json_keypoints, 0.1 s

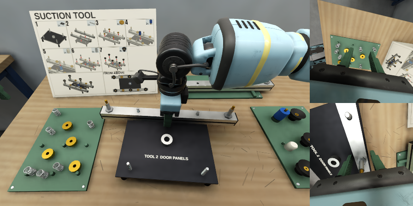R 461 -39 913, 0 0 -100, 100 -6 0, 50. L 422 385 1016, 1 1 -100, 100 -3 1, 46. Base. Head 0 50. Camera 200 0 1282, 65 0 -76, 0 -100 0
{"right": {"points": [460.5, -39.8, 1033.1, 426.0, -37.1, 913.1, 495.5, -41.5, 913.2]}, "left": {"points": [421.1, 383.9, 1136.1, 454.9, 383.7, 1016.3, 389.2, 385.5, 1015.8]}, "base": [0.0, 0.0, 0.000], "head": [-0.001, 0.869]}

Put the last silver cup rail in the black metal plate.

{"right": {"points": [460.6, -39.8, 1037.6, 426.0, -37.1, 917.6, 495.5, -41.6, 917.7]}}
